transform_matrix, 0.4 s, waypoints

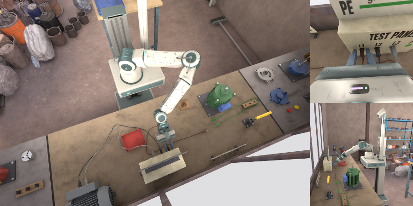R 621 62 83, 77 -1 -64, 0 -100 1, 28. Base. Camera 689 -75 1044, -37 16 -92, 35 94 2
matrix: 0.640 0.002 0.768 0.621 0.010 -1.000 -0.006 0.062 0.768 0.011 -0.640 0.083; gripper: 0.028
base: 0.000 0.000 0.000

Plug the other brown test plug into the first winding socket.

matrix: 0.638 0.058 0.768 0.611 0.046 -0.998 0.037 0.064 0.768 0.012 -0.640 0.093
